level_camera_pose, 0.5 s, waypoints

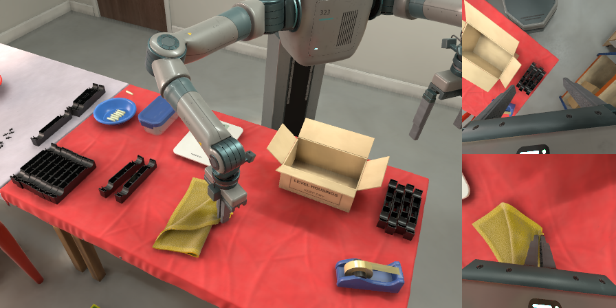R -18 883 661, -5 100 6, 58 8 -81, 5. L 532 630 752, 0 100 0, 95 0 32, 128. Camera 898, 0 69 72, 100 0 0
R495721415495600506558508419005 L633658438500600500595500532128

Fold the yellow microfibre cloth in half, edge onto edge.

R493715418500600502561502421001
